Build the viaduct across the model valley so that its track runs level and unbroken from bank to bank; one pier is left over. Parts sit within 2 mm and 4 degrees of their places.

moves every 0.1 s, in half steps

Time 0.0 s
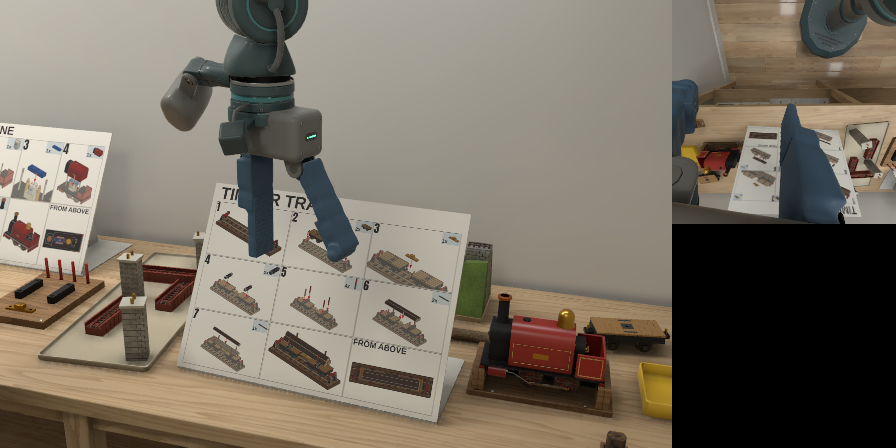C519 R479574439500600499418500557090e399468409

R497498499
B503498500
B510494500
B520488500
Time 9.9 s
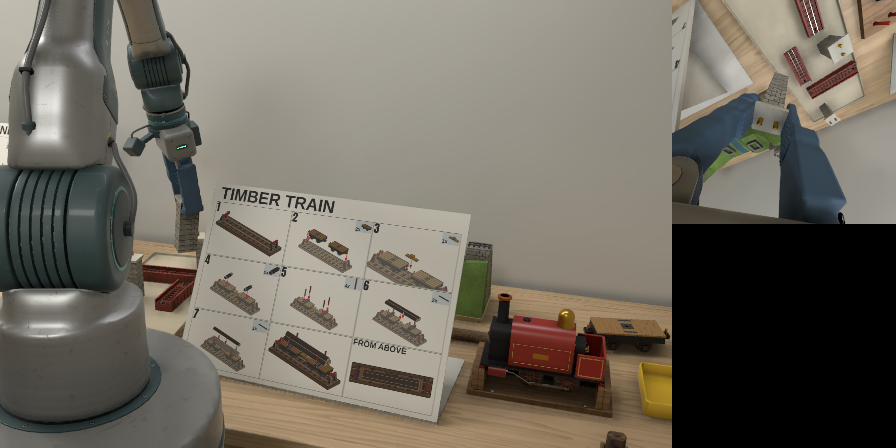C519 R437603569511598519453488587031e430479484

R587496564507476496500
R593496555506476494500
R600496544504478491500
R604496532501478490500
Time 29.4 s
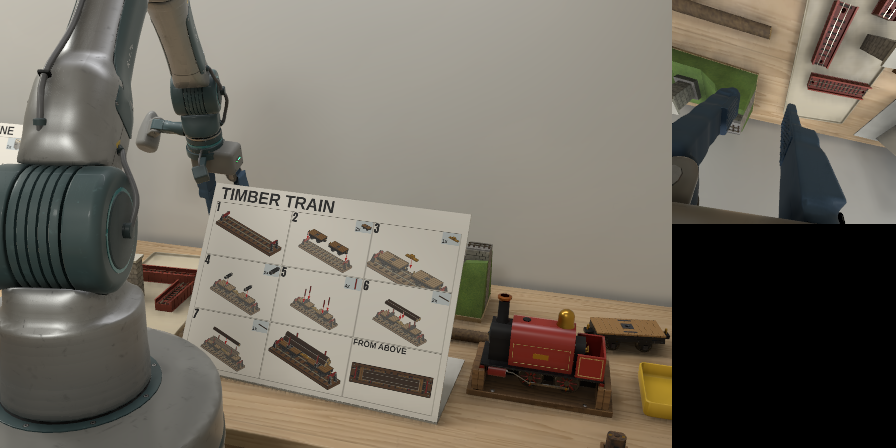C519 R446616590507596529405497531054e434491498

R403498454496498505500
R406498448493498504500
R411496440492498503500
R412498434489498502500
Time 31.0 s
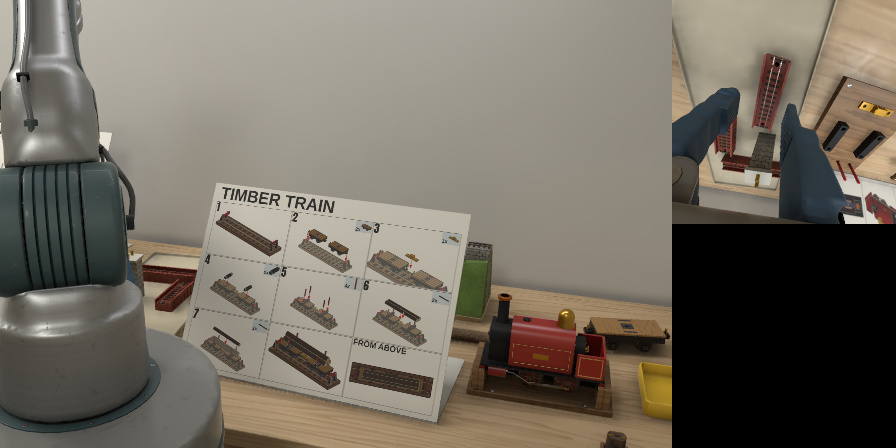C519 R396640556504599512405501530054e408496499

hold
hold
hold
R503520498
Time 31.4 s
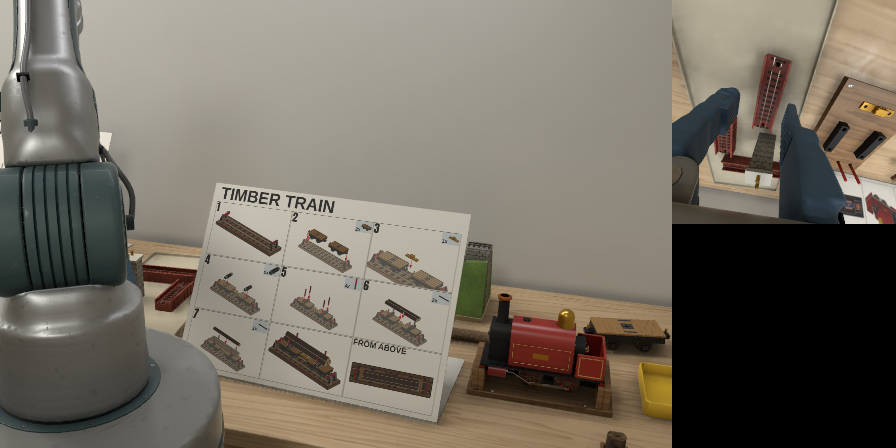C519 R396641556504599512405500530054e408496499

R508542497
R509548499498500501500
R509536499
R508518497
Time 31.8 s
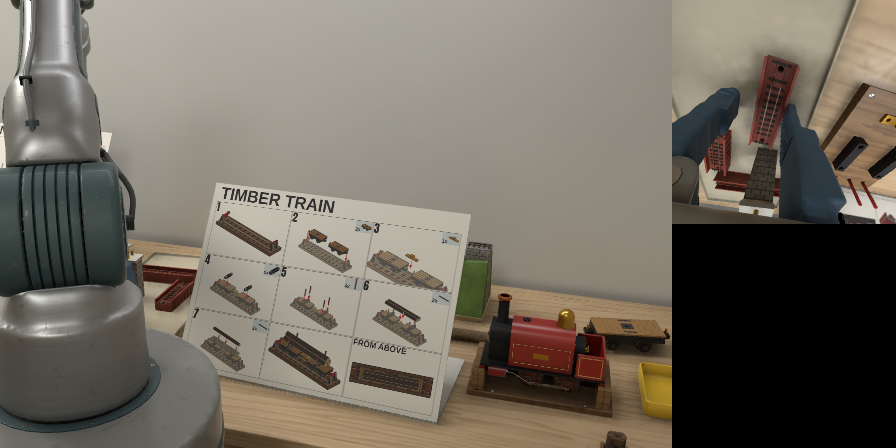C519 R398650556504599511405500530054e408502504

hold
R500498496
R499498498502500499460
R499498498502500499460
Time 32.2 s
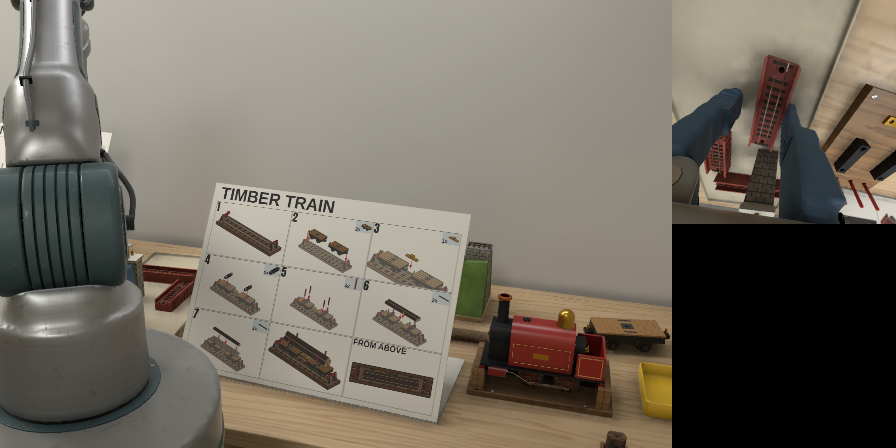C519 R398650556504599511405500530042e408503504

R501496497500500500460
R501496497500500500467
hold
R501498497
hold
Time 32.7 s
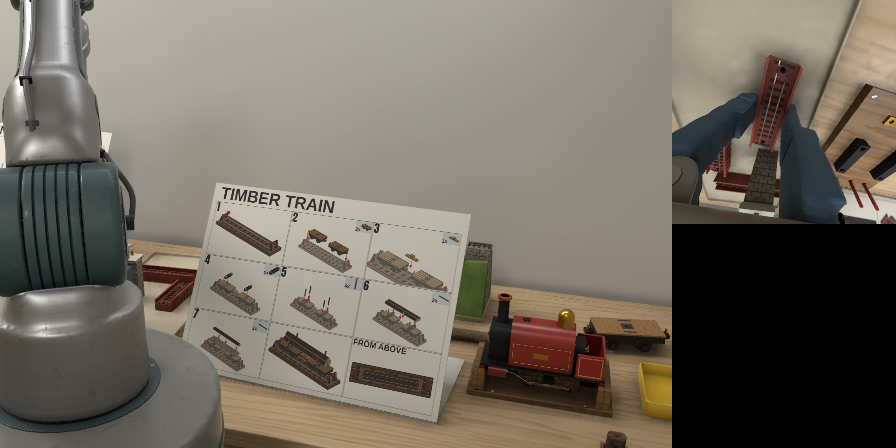C519 R398651556504599511405500530033e408503504

hold
hold
R501472497
R501446497
R501418497500494500500
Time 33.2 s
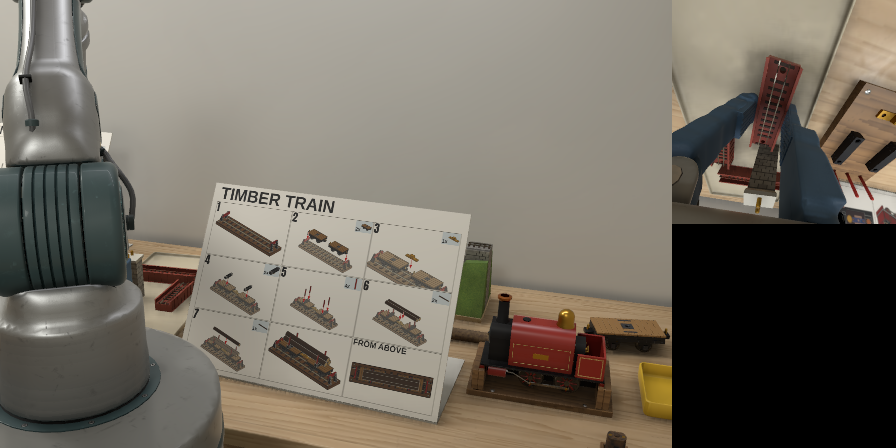C519 R398645556504599512405500530033e408499501

R503402498498488501500
R508390502498482501500
R512388504500478500500
R518388506500474500500
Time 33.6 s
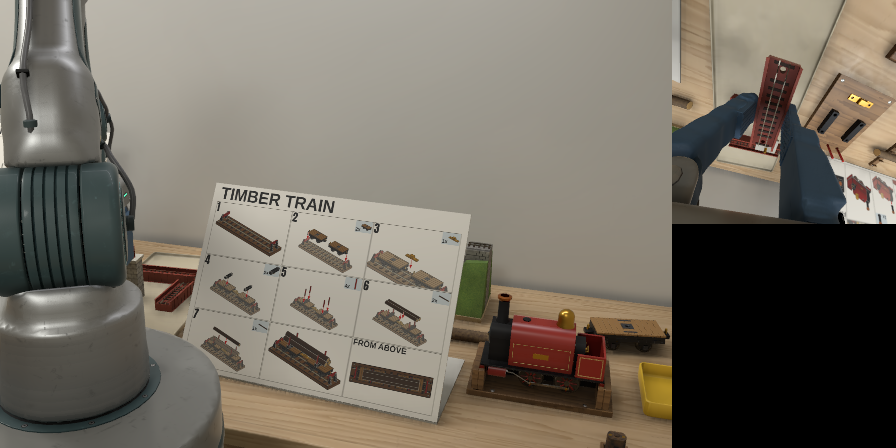C519 R400623557502599512402500518033e413486490

R526390507502472499500
R540396515503474498500
R554406523504474500500
R576430531506474499500
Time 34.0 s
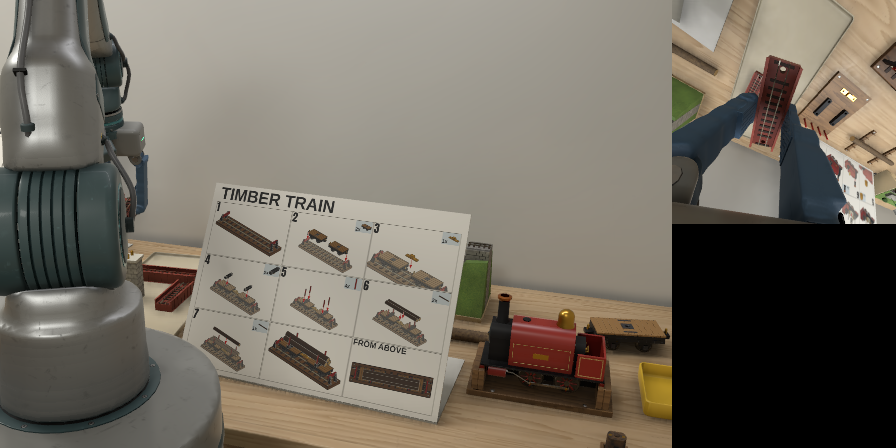C519 R408601560500599515400500497033e421476479

R593456536507474496500
R601480538507474493500
R604492539506474491500
R607498535505474490500
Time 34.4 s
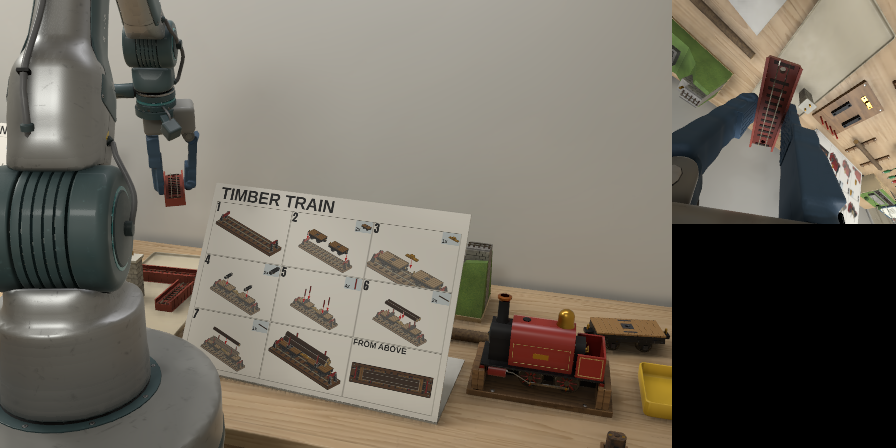C519 R426596568499598518402503479033e430476480

R609498531505474490500
R610498526505474490500
R611496523503476489500
R611496520501476490500
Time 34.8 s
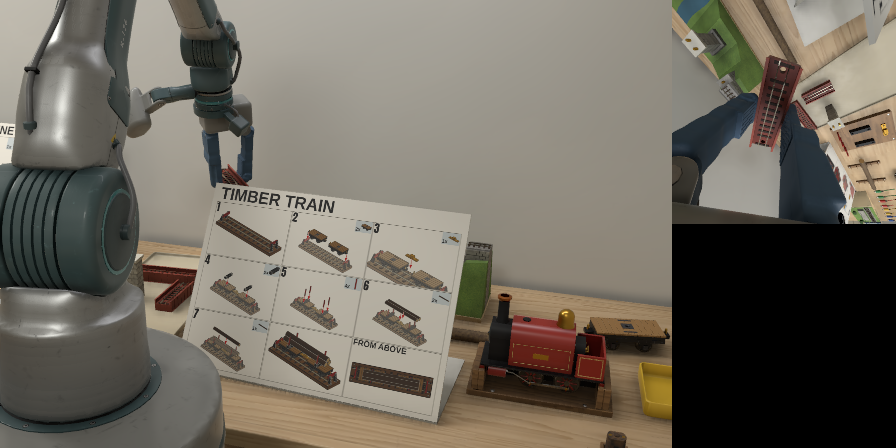C519 R453596575502598521410511458033e439479483

R612498517499474491500
R612498513496474490500
R611498509495474492500
R611498504494474494500
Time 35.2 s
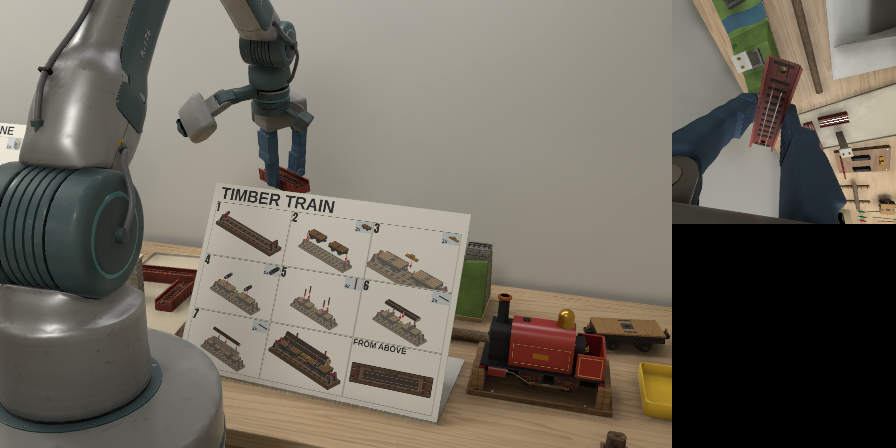C519 R474596579503598520419514443033e450484488

R612498501492474498500
R612498499490474499500
R612498494491474501500
R611498490492474503500
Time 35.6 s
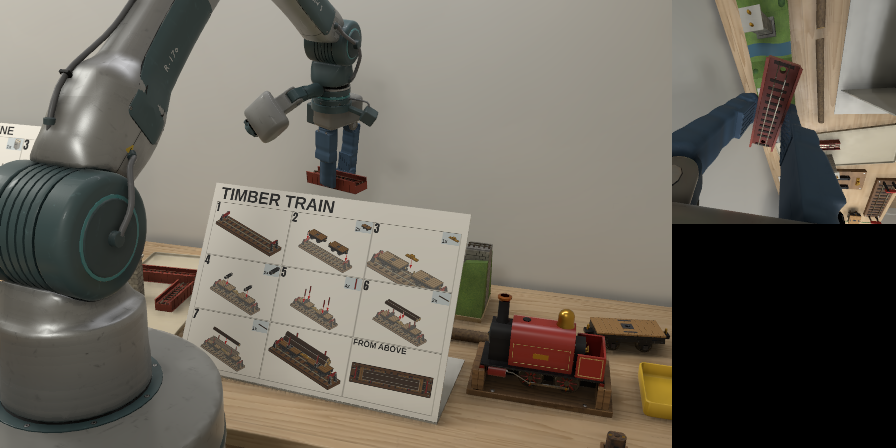C519 R501596579498599512434508425033e463493492

R610498488492474503500
R610500484493474504500
R609502482493474504500
R606514481496474505500
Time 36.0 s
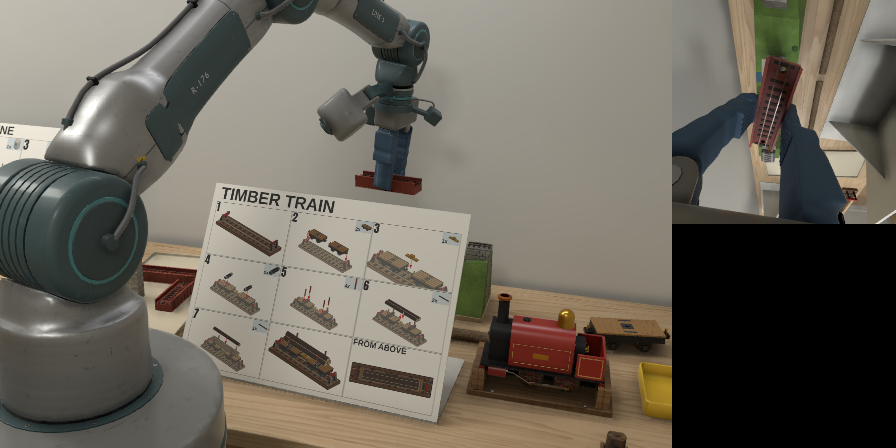C519 R522596577493600507448502414033e478507496

R598530484498474504500
R578550485498478501500
R554564488500484500500
R528564492
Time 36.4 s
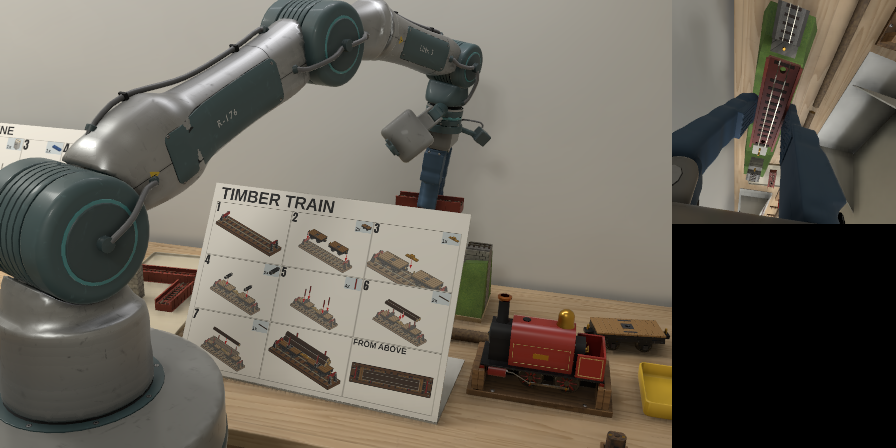C519 R541605574489599503465498406033e490526499

R510556496502498499500
R500540500
R497528499
R496512498499500498500
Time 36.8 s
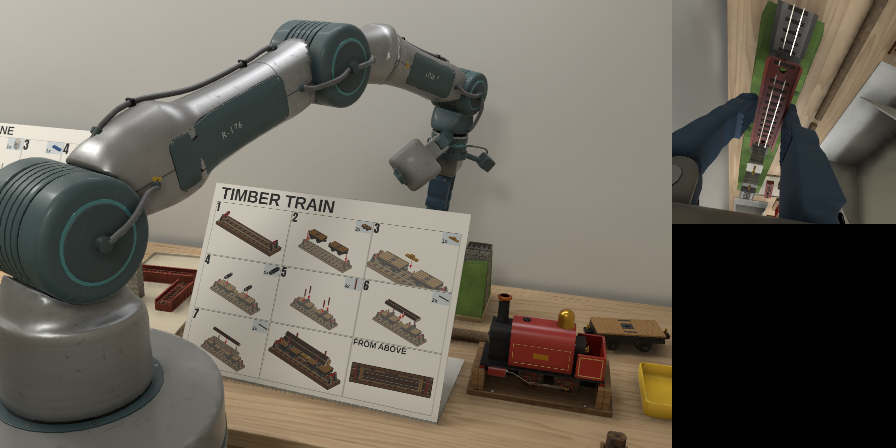C519 R544617573489599503467499406033e492531500

hold
hold
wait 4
R496498498
hold
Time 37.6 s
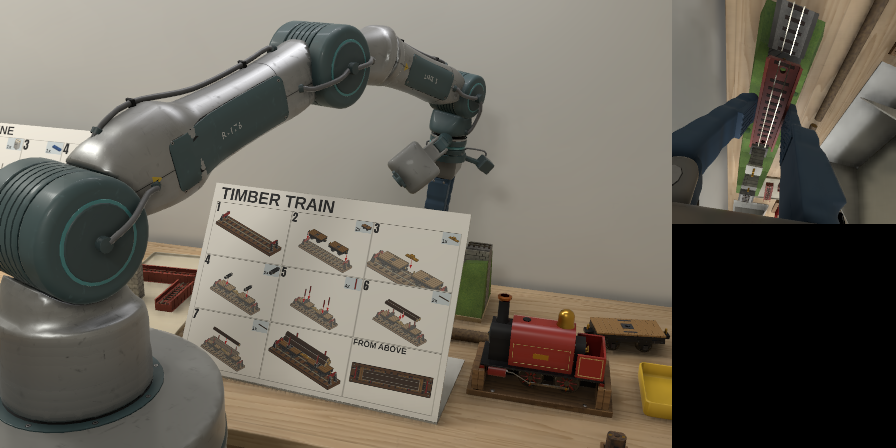C519 R544617573489599502467498406033e492531500

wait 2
R496500498
R497504499
R497508499
R497508499
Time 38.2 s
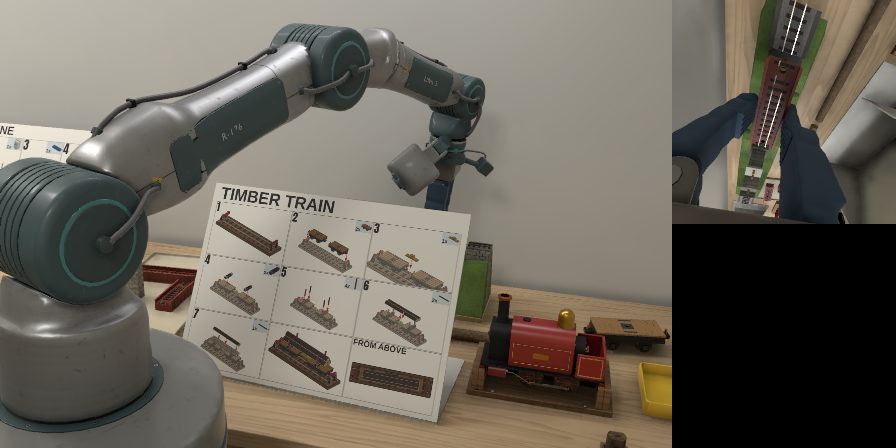C519 R544619574489599502467498406033e492532500

R498508497
R498508497
R502506496
R504502495
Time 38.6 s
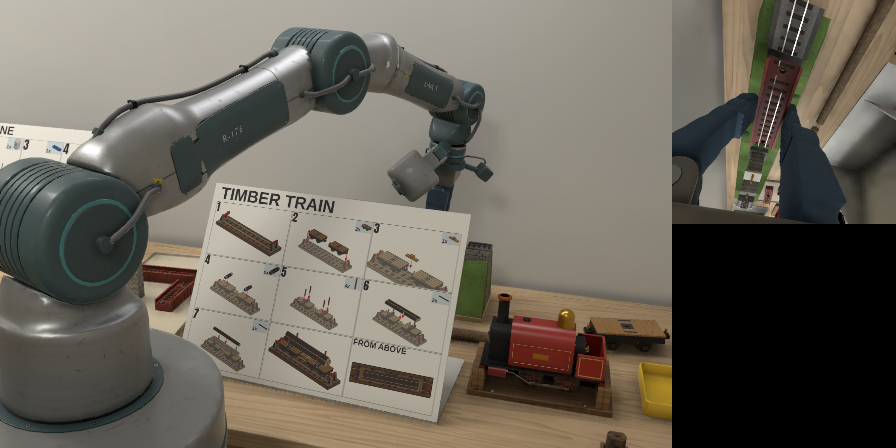C519 R544621573489599502467498406033e492534501

R504502495
R500506496
R498508497
R496508498
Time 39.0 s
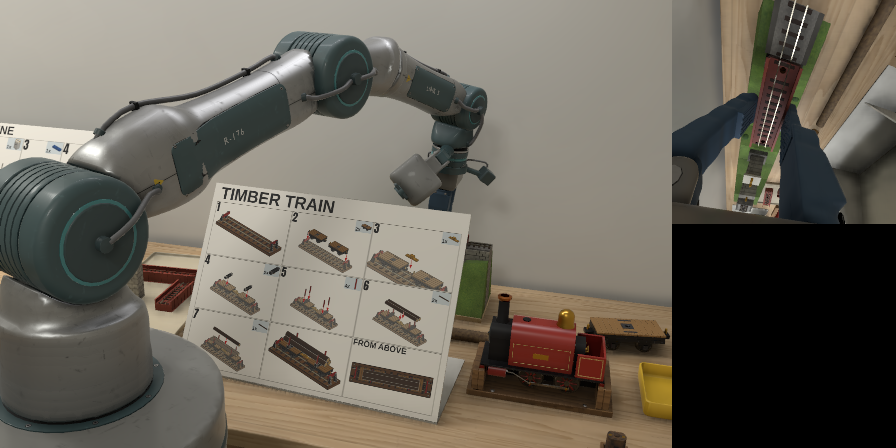C519 R545622573489599502467498406033e493535500

R496508498
R496506498
hold
R496504498500500500500
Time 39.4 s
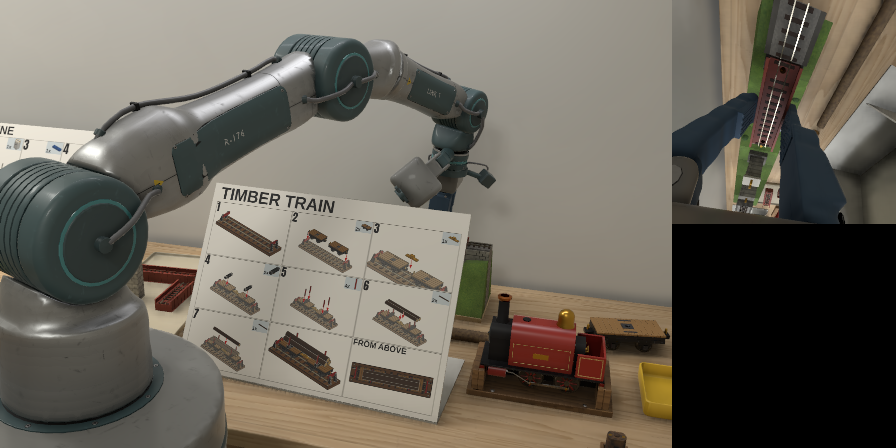C519 R545624573488599503467499406033e493536501

hold
R496498498
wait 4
R496496498
hold
hold
hold
R496498498500500500518
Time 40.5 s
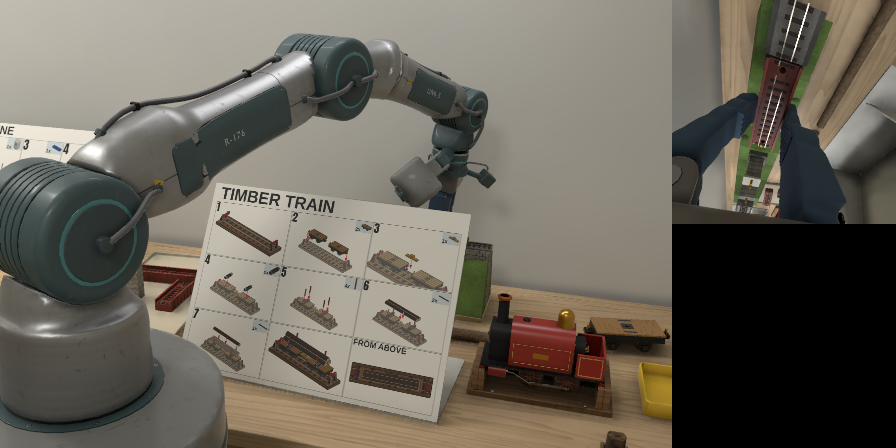C519 R545624573488599503467499406033e493535500

hold
hold
R498496497
hold
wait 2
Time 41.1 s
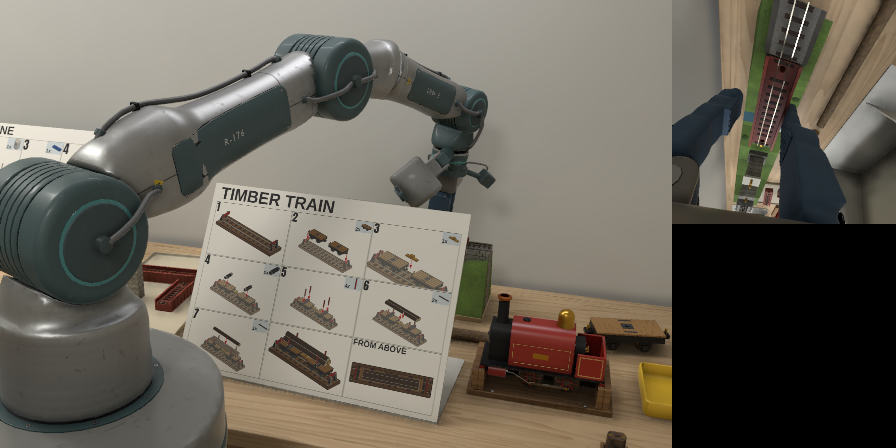C519 R545623573488599503467498406051e493535500

R497482492
R497464488
R497438488
R492420491500504500500
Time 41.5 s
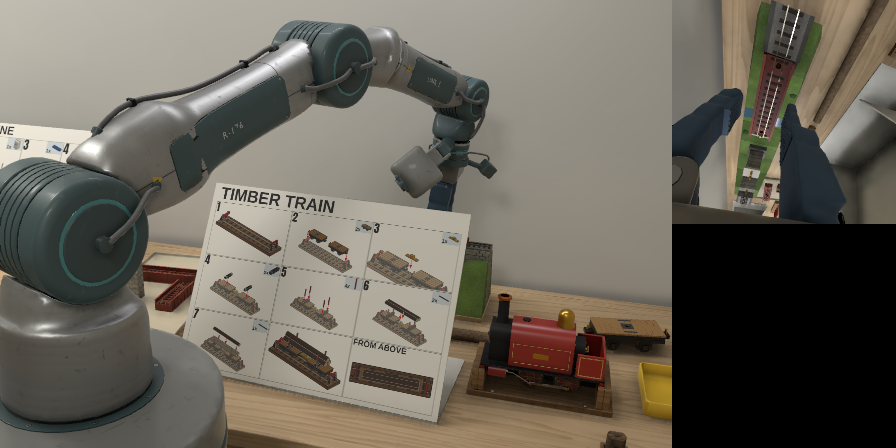C519 R545619572488599503467499406051e492530499

R469412496501514497500
R442420498502522496500
R415438499505528492500
R401460500506532491500
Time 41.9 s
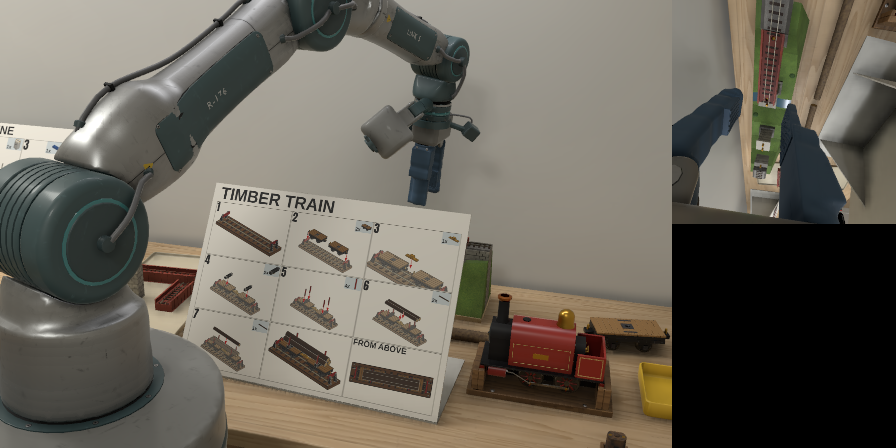C519 R537602571491599506455501410051e483509494

R394476500509532492500
R394486500510532494492
R392494501511532495500
R392496501512532497500
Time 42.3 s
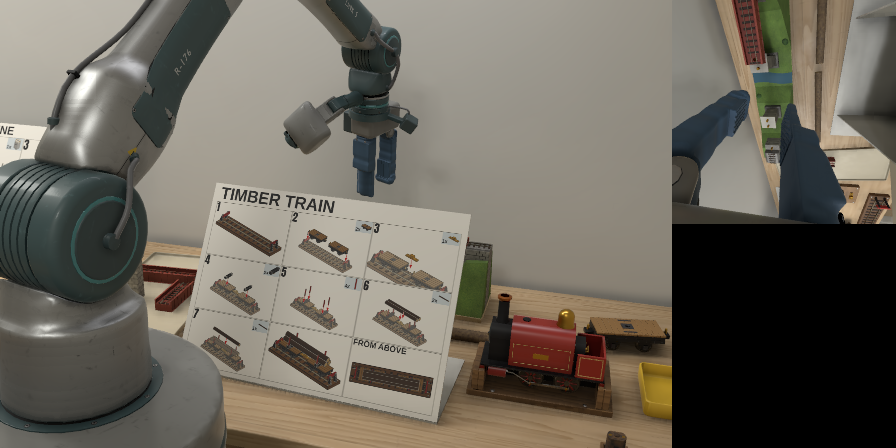C519 R511598572502599515433512427043e467492488

R393496498512530500500
R393496498510530501500
R393496498509530504500
R391496499507530507500
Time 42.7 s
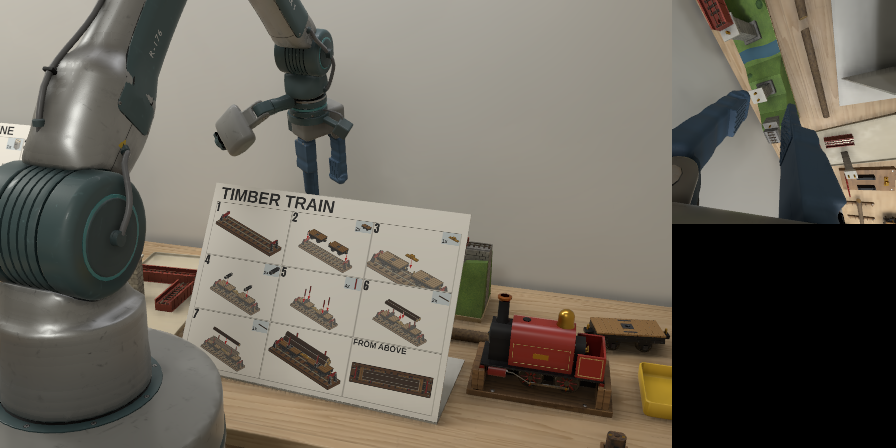C519 R491598572507597521420518443043e454483484

R391496499506530510500
R393498498505530511500
R392498497503530512500
R392498497501530513500
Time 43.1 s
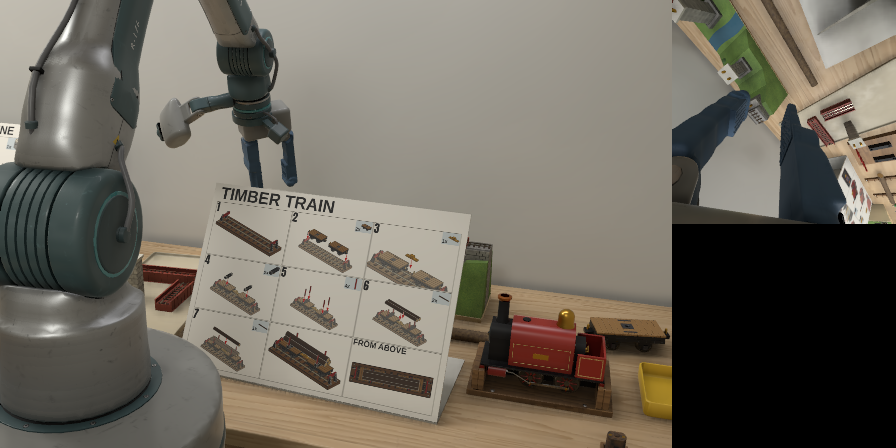C519 R465598573506597524407514467043e443479482

R392498497498530513500
R392500497497528511500
R395510497499528510500
R396522496499530510500
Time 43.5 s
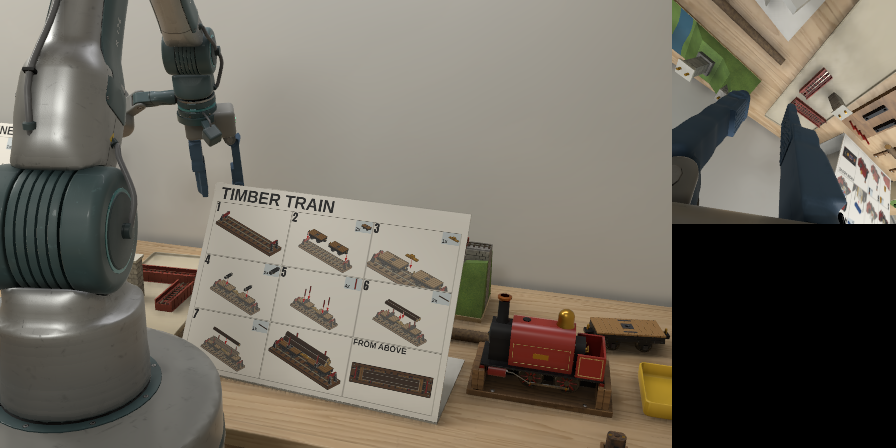C519 R441599573504597522401507489043e434478483

R406542497500532507500
R418558497500532504500
R435576498501530506500
R454590498503530505500
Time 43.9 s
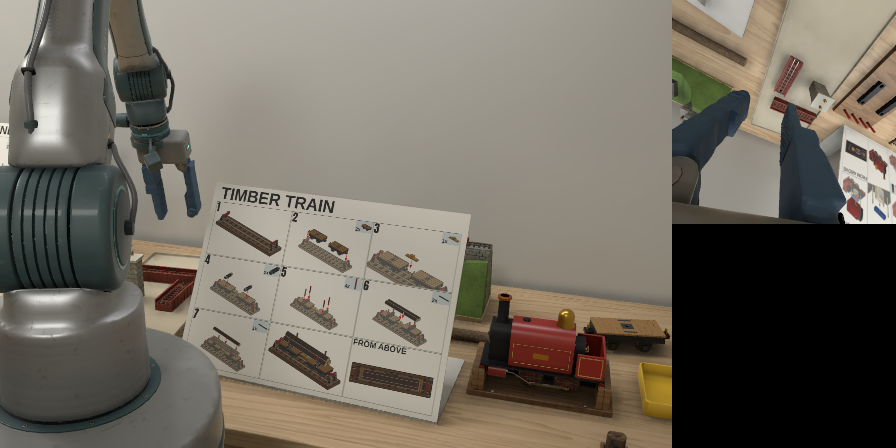C519 R423612573506598521401503513043e425484490

R474598495505526504500
R486596497506520501500
R496584500504512502500
R500570504
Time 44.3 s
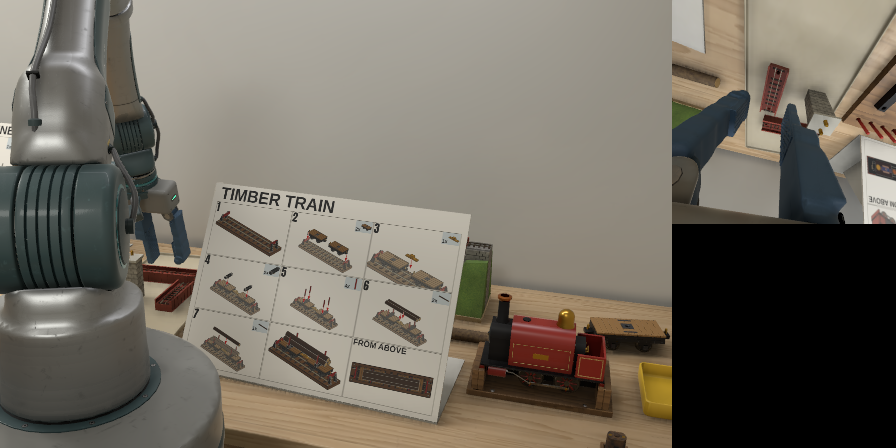C519 R419632573508597522404501528043e421495500

R505550504
R504532502
R501514502
hold
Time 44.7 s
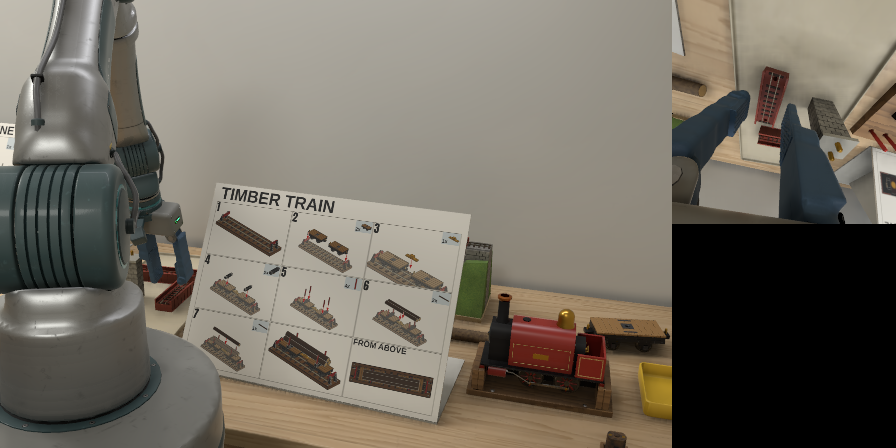C519 R420641574507597522404501528043e421500505

hold
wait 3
R503496498
hold
hold
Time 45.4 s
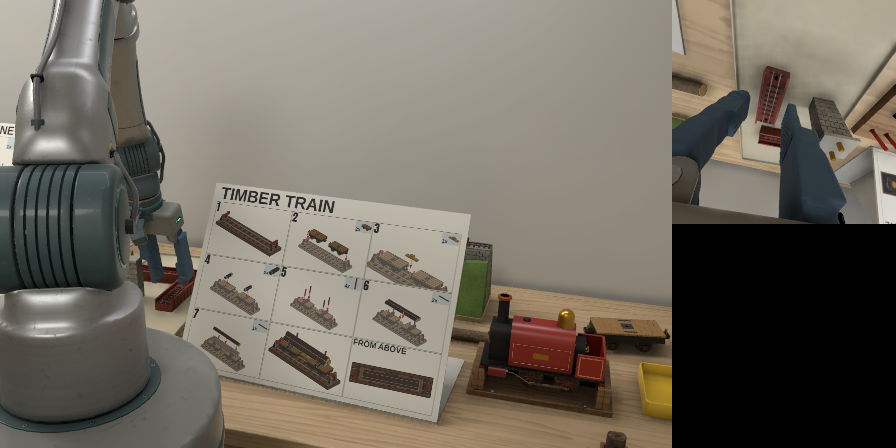C519 R420641575507597522404501528043e421500505

hold
R507518503
R511538510
R511544510
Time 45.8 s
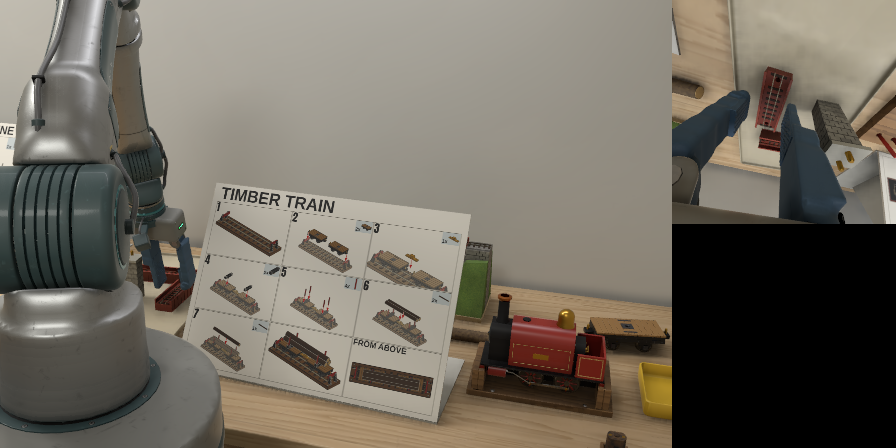C519 R421645576507597522404501528043e422504508

R509532506502500499500
R504516500
hold
hold
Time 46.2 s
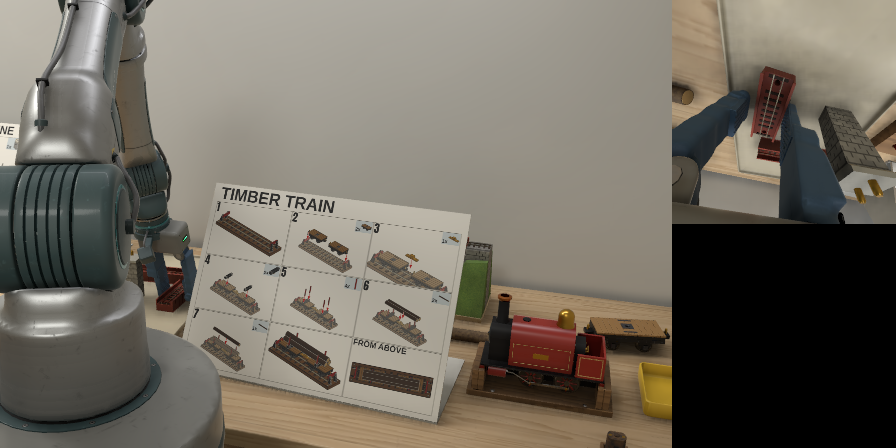C519 R422650577508597522404501528043e422507510

R502498499500500500460
R502498499500500500460
R501496497500500500460
R501496497500500500467
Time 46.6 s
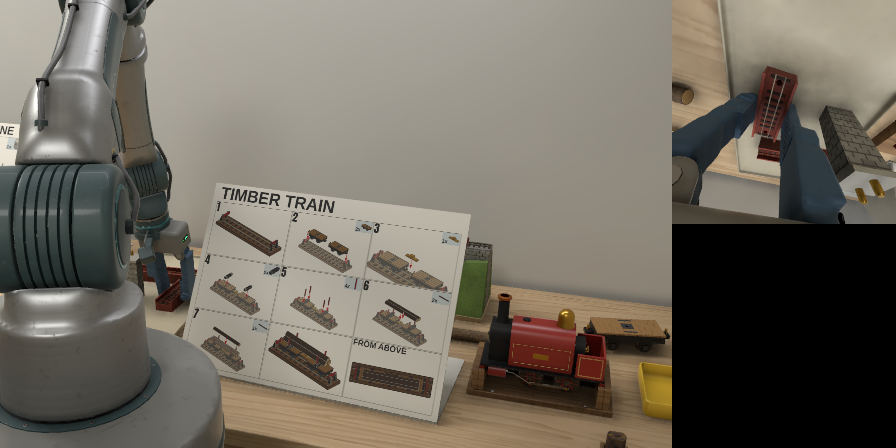C519 R422650577508597522404501528033e422508510

hold
hold
hold
hold
R501472497
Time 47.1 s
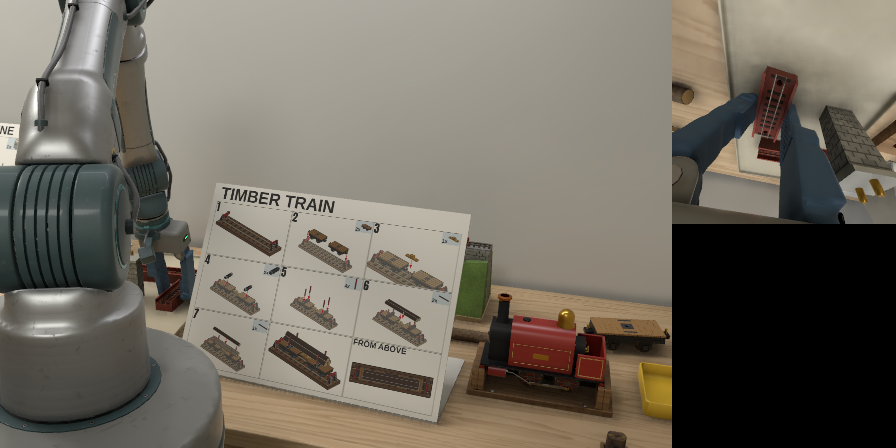C519 R422650577508597522404501528033e422508510

R501446497500498500500
R501422497500488500500
R503412498497476499500
R509406499497468499500
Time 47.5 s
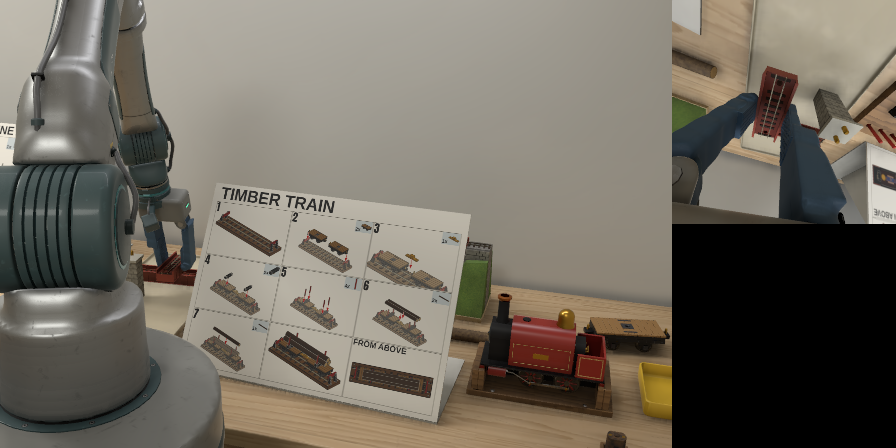C519 R423633577505597522401502516033e423498503

R512408500497464499500
R515412502499462498500
R522414505501462497500
R533416508504462495500
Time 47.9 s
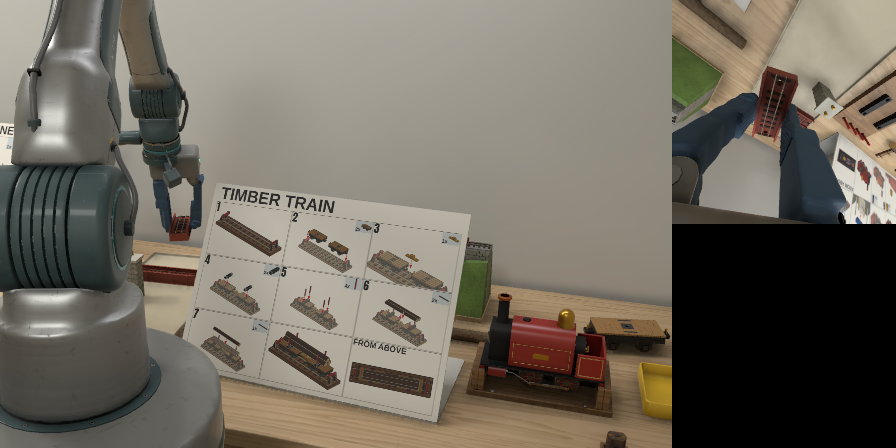C519 R427615578500597524401503488033e428488494

R541420510506462494500
R552430512504464491500
R563440515501464490500
R573454518501462490500
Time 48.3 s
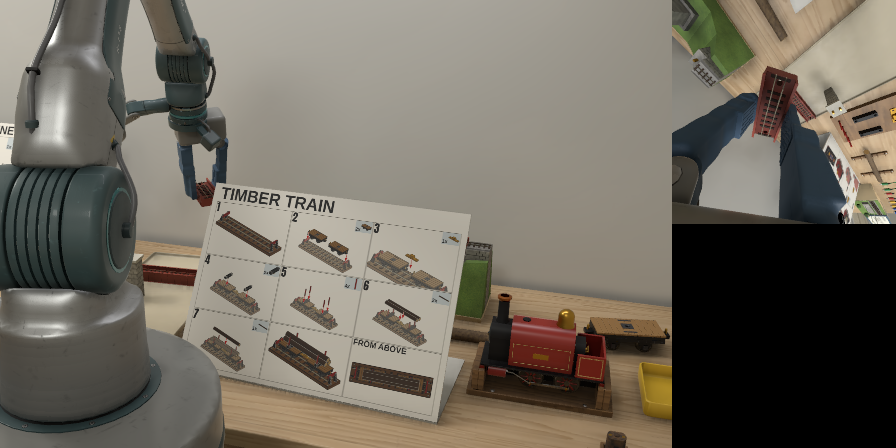C519 R439601582499597526409509460033e433482488

R580468519501462490500
R583484519497464492500
R584492518494464494500
R583496519494464499500
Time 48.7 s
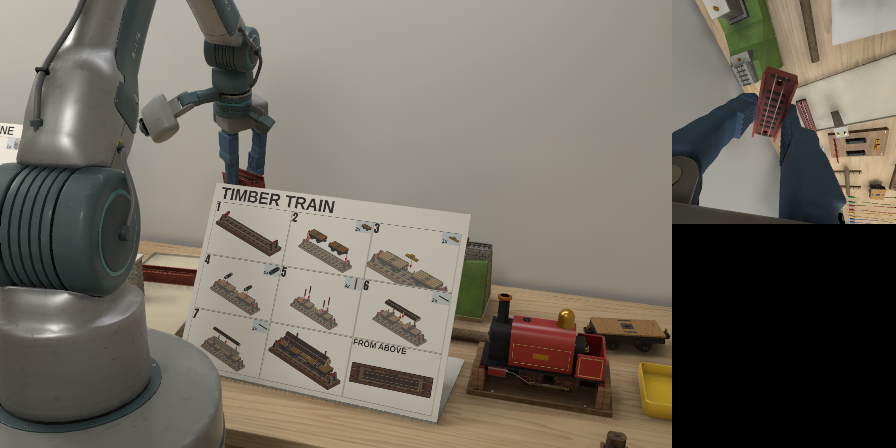C519 R454598586496597523422511439033e442485491

R581500516494464501500
R578502515492464505500
R576506516493464507500
R573514516494464509500
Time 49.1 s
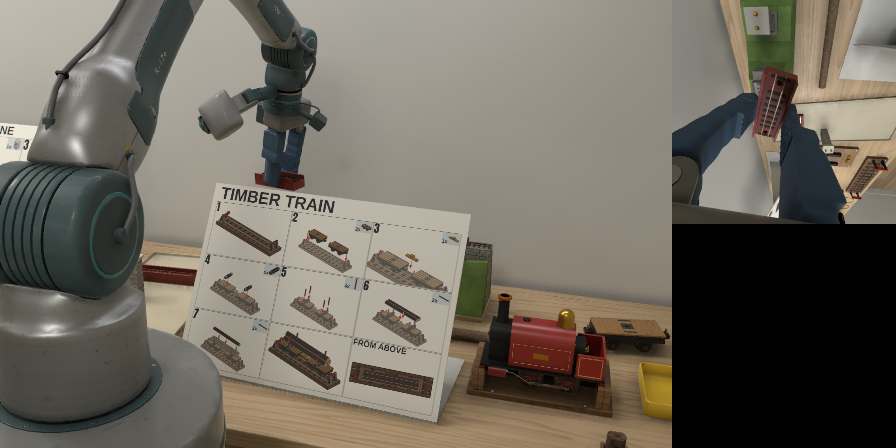C519 R473599590486598514444503417033e453495498

R569522513495466508500
R562534513498468508500
R551544511500472507500
R534552505502480503500
